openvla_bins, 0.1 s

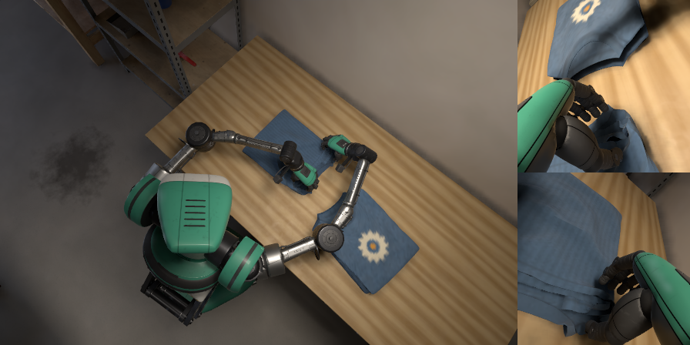R 304 -83 1312, -3 28 96, -61 -76 20, 52, tips 14 13 124, 21 80 125, 4 81 125, -13 81 122, -27 83 109. L 175 48 1267, -6 29 96, -85 -51 10, 52, tips 15 -13 125, 21 -81 126, 4 -81 126, -12 -81 122, -27 -83 109. Base. Camera 2077, 0 -31 -95

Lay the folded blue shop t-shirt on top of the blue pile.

128 130 133 128 128 128 140 128 128 128 128 128 128 128 128 128 128 128 128 128 128 128 128 129 133 128 126 129 142 128 128 128 128 128 128 128 128 128 128 128 128 128 128 128 128 128 128
